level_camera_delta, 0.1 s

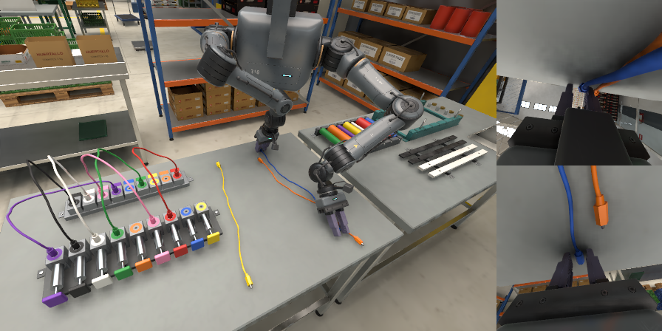R 107 658 899, -16 94 30, -89 0 -46, 28. L 359 658 454, 30 58 -76, 93 0 37, 25. Base. Camera 678, 5 65 76, 100 -7 0

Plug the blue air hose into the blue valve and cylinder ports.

R500500500 L496500512500500500500 B500500500
